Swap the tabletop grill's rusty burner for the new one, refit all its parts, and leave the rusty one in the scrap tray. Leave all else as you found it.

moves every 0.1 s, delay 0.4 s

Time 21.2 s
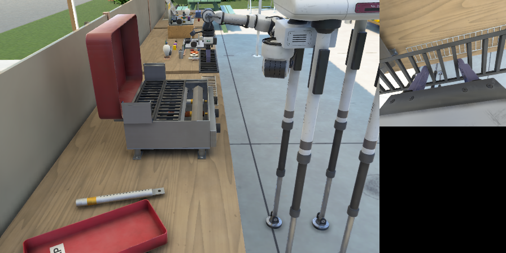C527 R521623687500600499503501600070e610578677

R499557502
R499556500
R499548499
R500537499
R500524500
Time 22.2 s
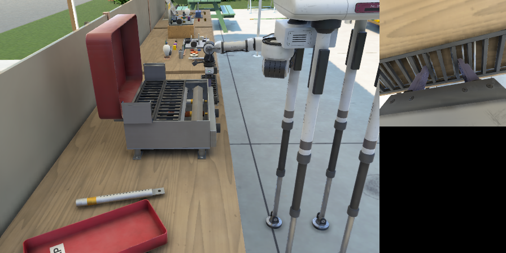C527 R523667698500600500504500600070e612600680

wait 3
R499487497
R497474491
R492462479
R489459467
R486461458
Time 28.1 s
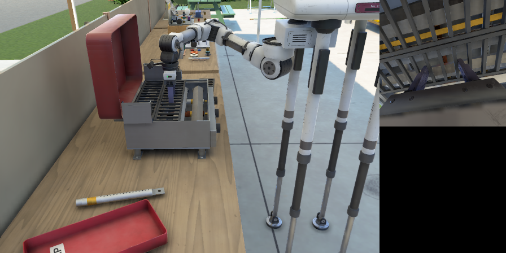C527 R477630570500600500504500600070e524574648

R519482541
R518490552
R518496558
R518497559
R518497558e546513533
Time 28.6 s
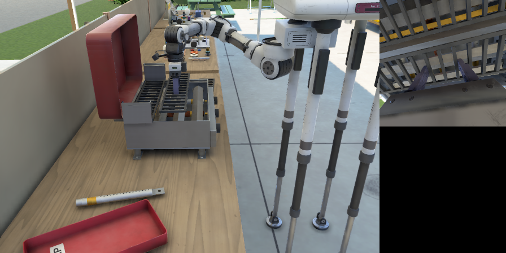C527 R484622576500600500504500600070e529570652

R517498558
R517498558
R518498559
R518497558
R518497558e552497511
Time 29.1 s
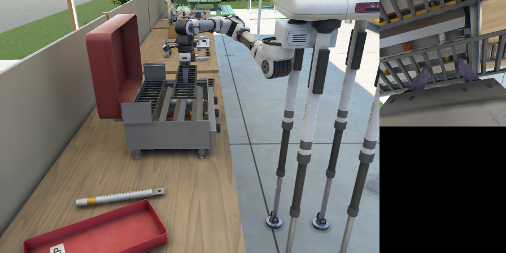C527 R493621604500600500503500600070e551574670

R517498558e551494507
R517497558e547499505
R517497558e543498502
R517497558e541491498
R518497558e537495498
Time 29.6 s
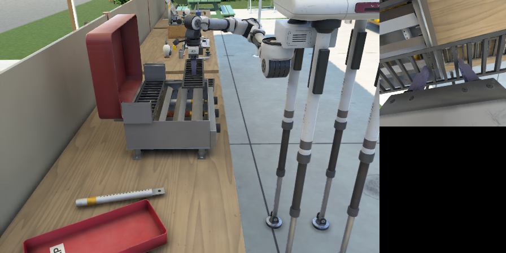C527 R502621633500600499503501600070e576579679

R518497558e530504499
R517498558e525509500
R517499557e522504498
R517503555e520493495
R516509553e517493495
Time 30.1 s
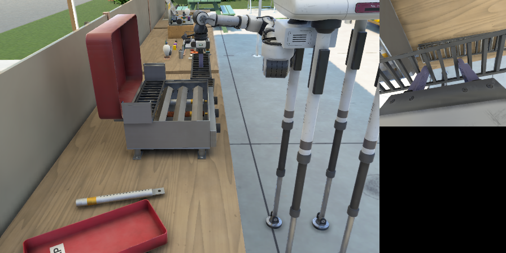C527 R511621662500600499503501600070e598578679

R513521546
R510533536
R506546522
R503553512
R500557504
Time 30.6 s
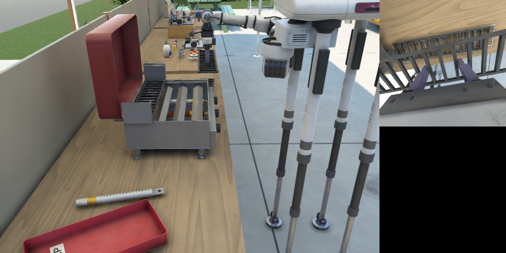C527 R520624690500600499503501600070e608579678

R499556501
R499549499
R500539499
R500525499
R500517500500500500513
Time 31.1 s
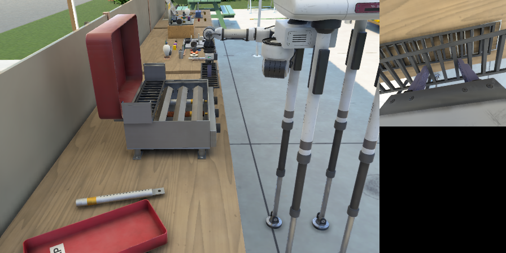C527 R523650699500600500504500600070e612590680

R500507500
hold
hold
hold
hold
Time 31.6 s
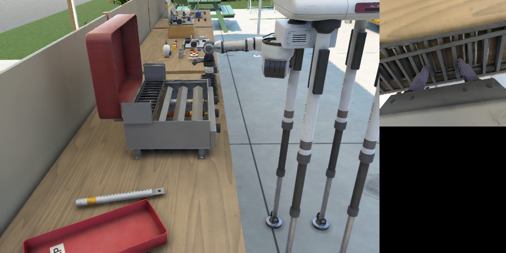C527 R523666698500600500504500600070e611599680

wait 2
R498487496
R495474490
R489464477
R483464466
R478466457
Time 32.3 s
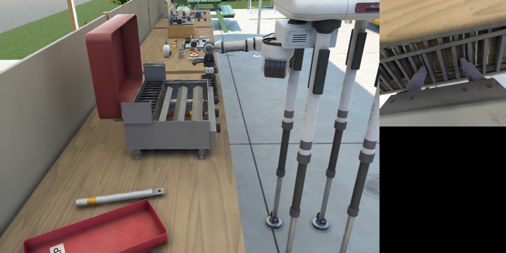C527 R523666698500600500504500600083e611599680

R477468455500500500500e479486502
R476469454e475484501
R476470454e472482500
R476470453e471482499
R477470453
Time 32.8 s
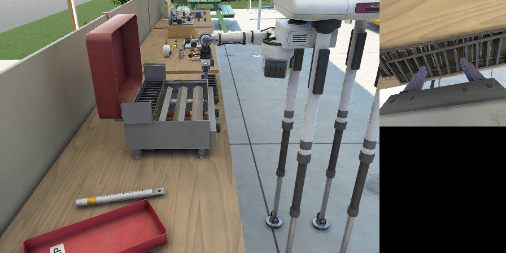C527 R515649684500600500504500600083e605590681

R477470453
R476471453
R475475452
R474480450
R474485448
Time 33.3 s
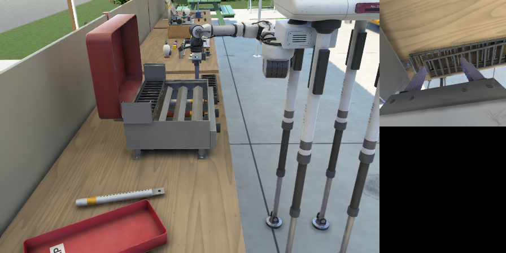C527 R503634661500600500504500600083e589580680

R473490447
R473495447
R473498447
R473499447
R473500446
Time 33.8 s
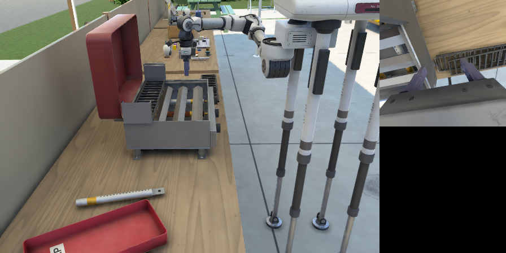C527 R490623636501600501504499600083e568572675

R473500446499500501500
R473499446
R473499447
R473499447
R473500447
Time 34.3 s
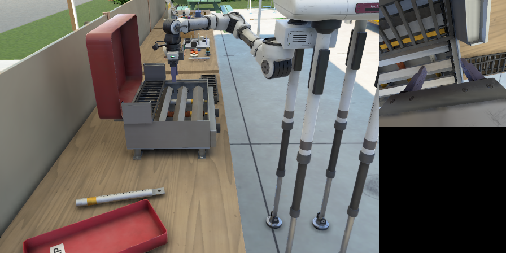C527 R477622612501600501504499600083e549569666

R473499448
R477499454
R482499465
R490500480
hold
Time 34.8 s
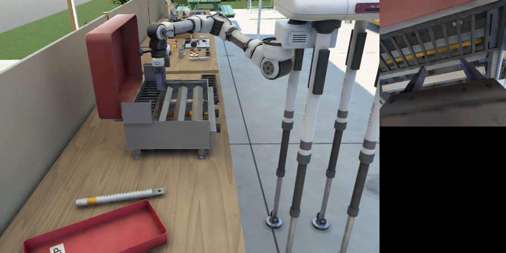C527 R463622586500600500504500600083e528568649

hold
hold
R500512499
R499523499
R499525499
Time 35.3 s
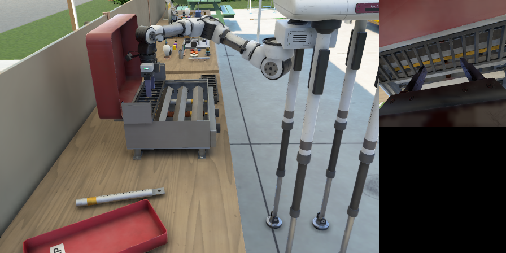C527 R455622571500600500504500600083e518568636

R499516500
R500507500
hold
R500501500
R500500500500500500460
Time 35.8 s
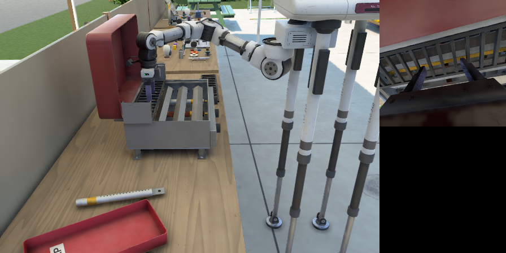C527 R455629571500600500504500600083e517571637

R500500500500500500460
R500500500500500500460
R500500500500500500460
R500500500500500500490
R500500500500500500490
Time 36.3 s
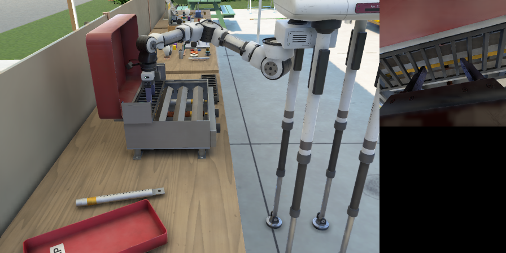C527 R455631571500600500504500600083e517572637

R500500500500500500490
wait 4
R510496499
R522491499e508496511
R539488499e512501520
R551486499e515503524
R559485499e519498525
R559485500e522490522
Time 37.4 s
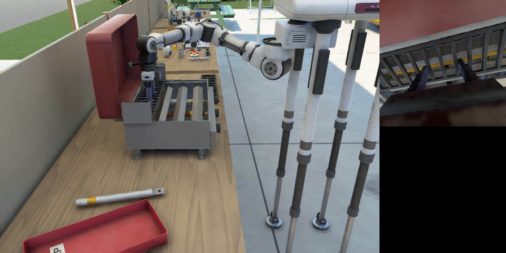C527 R457631570500600500504500600070e519571639

R558486503
R555489510
R547491525
R537493541
R525495553
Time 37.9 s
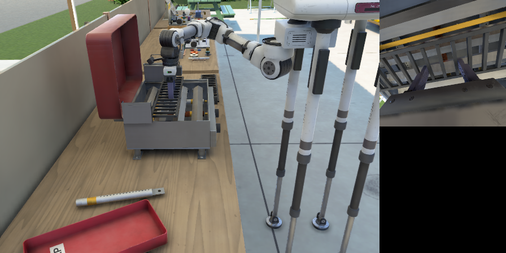C527 R481625570500600500505500600070e526571648

R517496558
R512497561
R511497561e555511529
R510497561e555510524
R511497561
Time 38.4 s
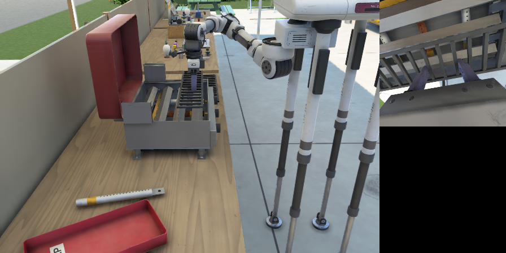C527 R502622584500600500504500600070e544570664

R511498561
R511498561e552510511
R510497562e550502505
R511496562501501500500e551492500
R511497561e545494498
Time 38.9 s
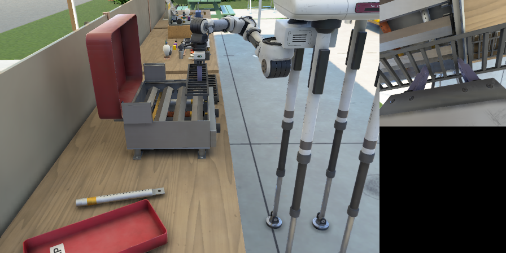C527 R509622616500600499503501600070e576579679

R511497561e538500498
R511497561e534498496
R511497561e530492494
R511497561e525496495
R511497561e518502497
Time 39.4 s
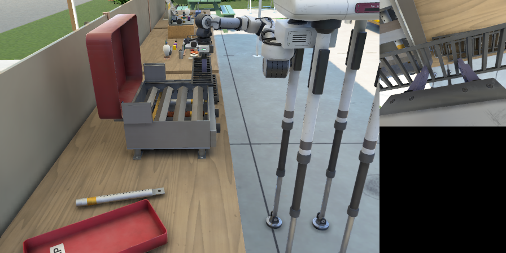C527 R514622643500600499503501600070e596578680

R511500560
R511505559
R509516552
R507528543
R505541530
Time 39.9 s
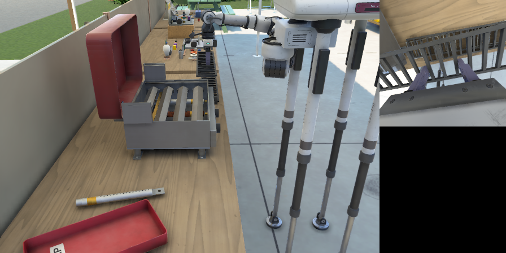C527 R521622676500600499503501600070e611580678

R503550519
R501556509
R500557503
R500550500
R499540500
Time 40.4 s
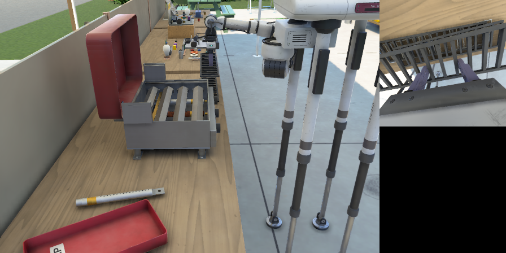C527 R525633696500600500504500600070e613586679

R499526500
R500517499500500500513
R500507500
hold
hold
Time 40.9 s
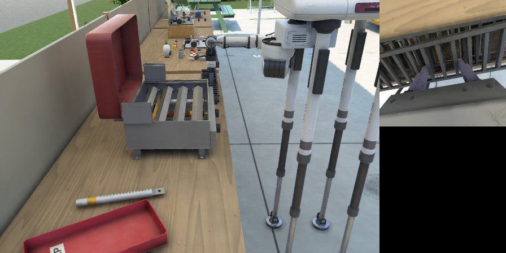C527 R525661699500600500504500600070e614601680

hold
hold
hold
hold
R500488496500498500500
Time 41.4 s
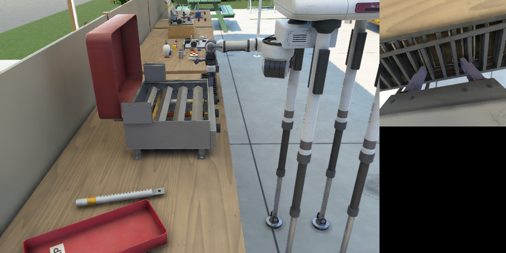C527 R525664699500600500504500600083e614602680

R499475489500496500500
R496465475500490500500
R494465462500485500500
R493467453500482500500
R493469449500481500466e493487500
R493470448500481500500e489489501
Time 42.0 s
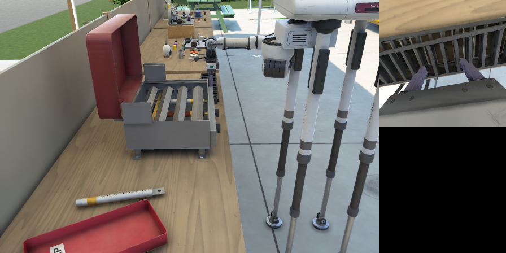C527 R525656694500600500498500600083e614597680

R492471448499481500500
R492471448499481500500
R492472448500481500500
R492471448500481500500
R492472448500481499500
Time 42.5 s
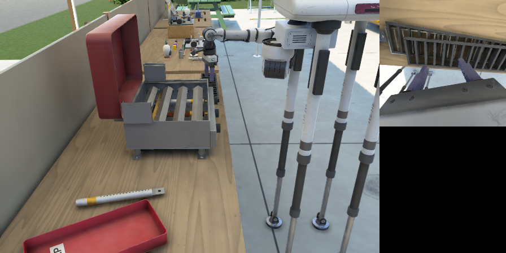C527 R521642672500600501469499595068e612592680

R492474447499481499500
R492478445499481500500
R491484443499481500500
R491490442500481500500
R491496441500481500500
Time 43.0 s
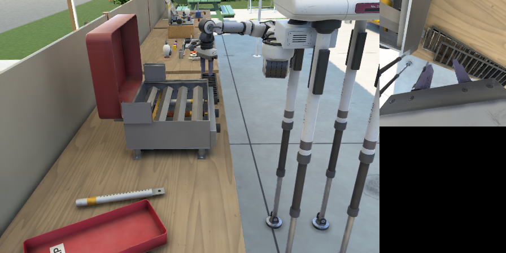C527 R516626643500600501437500578049e598581680

R491501441499481500500
R492505441499481500500
R491506441499481500500
R491506441500481500500
R491506441499481500500
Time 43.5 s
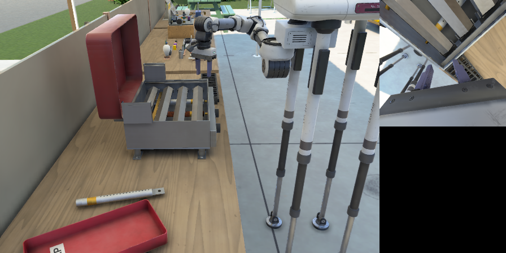C527 R512622614500600501415500553049e575575678

R491507441499481500500
R492506442499482500500
R493505450500484500500
R495504461500487501500
R496502478
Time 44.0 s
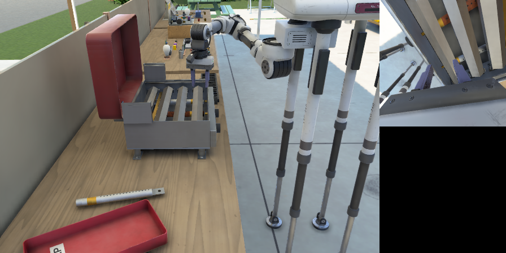C527 R507625585500600500402500522049e547572666

R499501492499497500500
hold
hold
hold
R500512501
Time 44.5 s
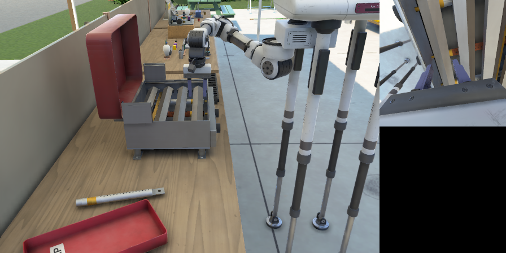C527 R504627568500600500400500504049e532571655

R500524502
R501530502
R500527501
R500520500
R500513500
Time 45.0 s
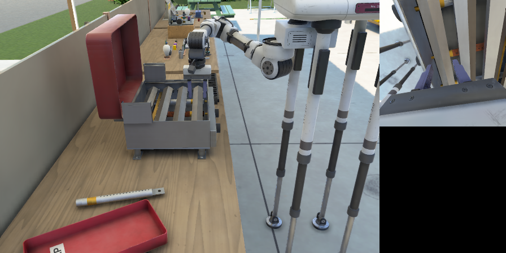C527 R505629569500600500400500504049e532572655

hold
R500502500
hold
R500500500500499500460
R500500500500499500460
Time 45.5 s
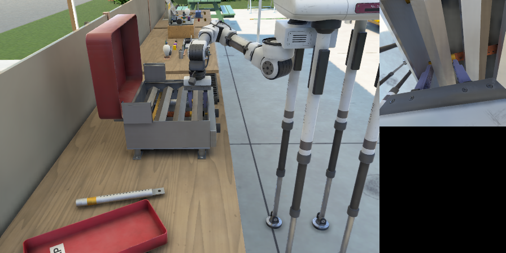C527 R505640569500600500400500503049e531576656

R500500500500500500460
hold
R500500500500500500490
R500500500500500500490
R500500500500500500490
hold
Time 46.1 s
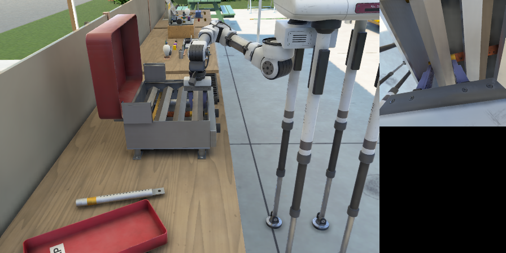C527 R505640569500600500400500503044e531577656

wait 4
R500488500
R500475501
R500462503
R500456509
R498461524
R497471539
R496485552
R496493557
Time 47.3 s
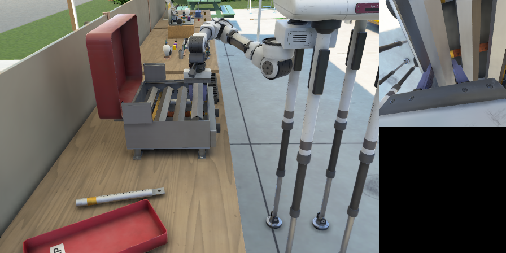C527 R505627571500600500400500503044e534572657

R495499560
R495500560
R495500560e543507521
R496500560e545498516
R496500560e542499513
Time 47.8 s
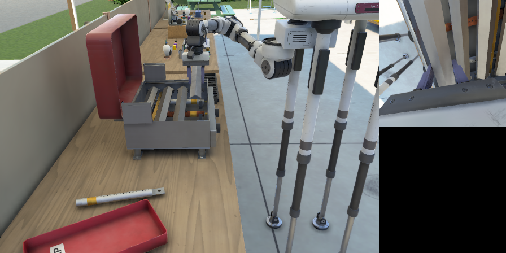C527 R503620595500600499400500503044e552576670

R496500560501500500500e535504510
R495500560e535495506
R495500560e531495504
R495499559e525498503
R495499559e518507504
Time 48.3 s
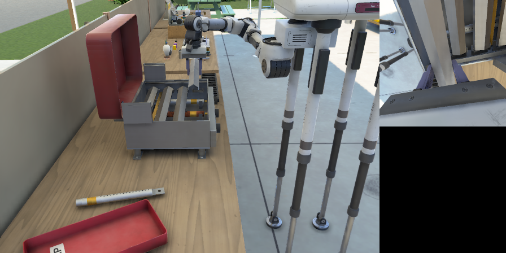C527 R501620625500600499400500503044e573579678

R495500560e515505503
R495500559e514493499
R495500559e510490498
R495501558
R495508556
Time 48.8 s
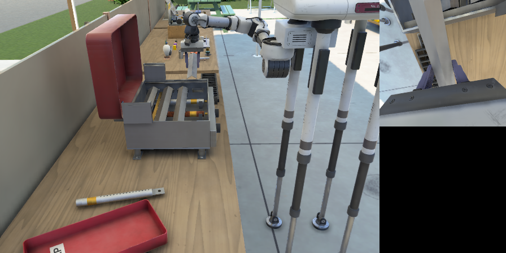C527 R499620655500600499400500502044e585580680

R495518552
R495531541
R496543530
R497552517
R498557507
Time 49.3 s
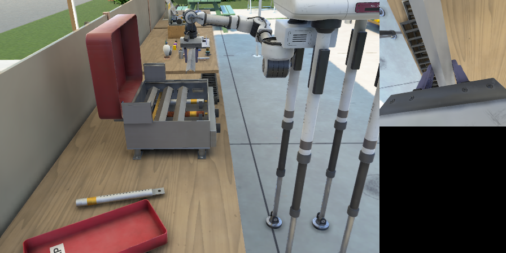C527 R498623682500600499400500503044e587579680

R499559501
R499558500
R499550500
R499540499
R500526499
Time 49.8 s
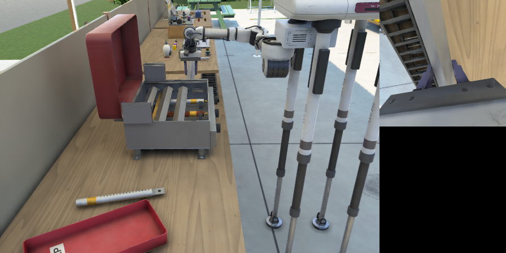C527 R497647693500600500400500503044e587590682

R500517499500500500512
R500512500
R500513500500500501500
hold
hold
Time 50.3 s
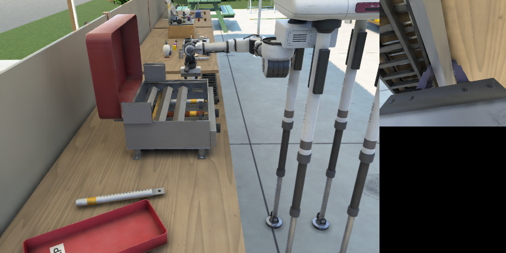C527 R497666693501600500400501502044e586601683

hold
hold
hold
R502506500
R501501500
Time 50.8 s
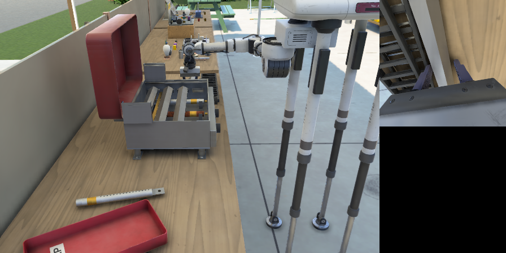C527 R496666693501600500400501502054e585601683

R499499500
R498498500
R494498500
R492499500
R491500500
R492501500
R493501500
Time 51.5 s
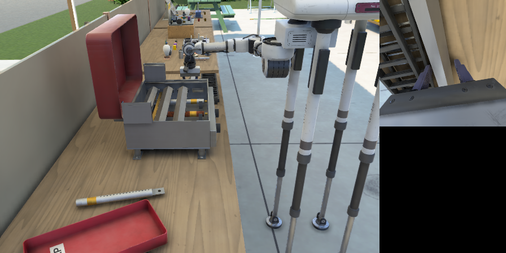C527 R495666693500600500400500503056e585601683

R494500500
hold
hold
hold
R500487499
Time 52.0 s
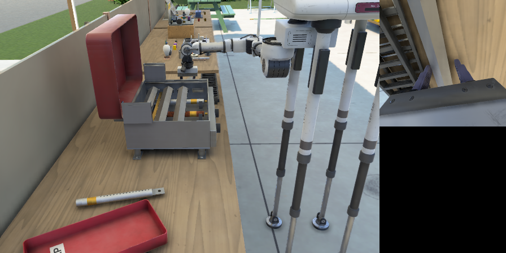C527 R492666693500600500400500503056e582601683

R501472496
R506458487
R511455477
R514456468
R516459464500500500497
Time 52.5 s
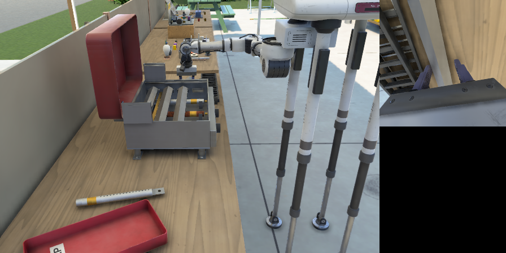C527 R491663693500600500400500502056e581600683

R518461462
R518461461
R517462459
R515464457
R512469453
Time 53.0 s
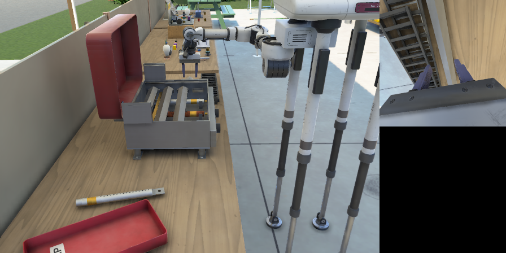C527 R497641679500600501400500502056e587589682

R507474450
R501482446
R496489444
R491495443
R489498443
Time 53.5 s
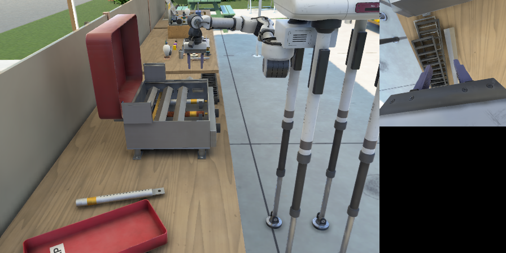C527 R504623657499600501400499503053e591578680

R488500443
R488500443
R488500443e454499487
R488500443499500500500e451506486
R488501443e451503481
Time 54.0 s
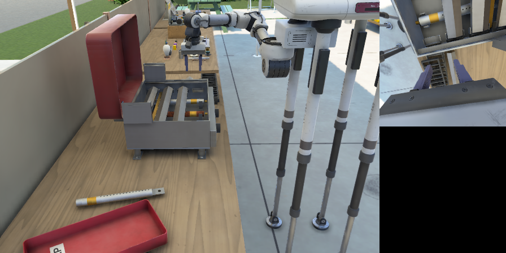C527 R500619627500600501400500503053e575569676

R488500443e453497476
R488500443e450505474
R488500444e451506471
R489505445
R489509448
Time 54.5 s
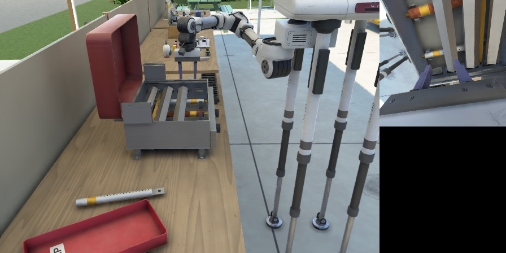C527 R494619601500600500400500503053e556569670

R492515460
R495519476
R498514490
R499506497
hold
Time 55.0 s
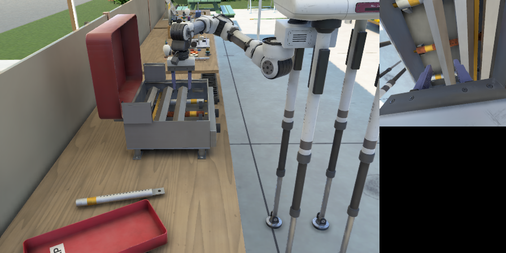C527 R488621574500600501400500503053e533569655

hold
hold
R499512500500501500500
R499524499
R499531499
R499528500
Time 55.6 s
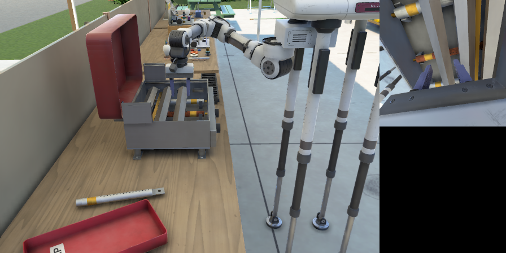C527 R487626570500600500400500503053e528570650

R499521501
R500513500
R500507500
hold
R500500500
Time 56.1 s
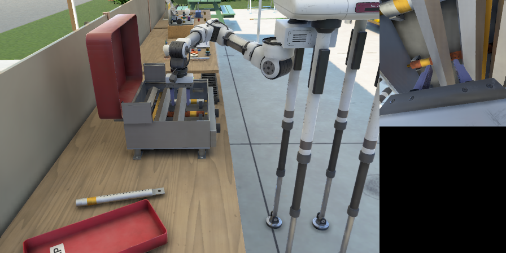C527 R486638570500600500400500504053e526576651

R500499500500500500460
R500499500500500500460
R500500500500500500460
R500500500500500500460
R500500500500500500490
R500500500500500500490
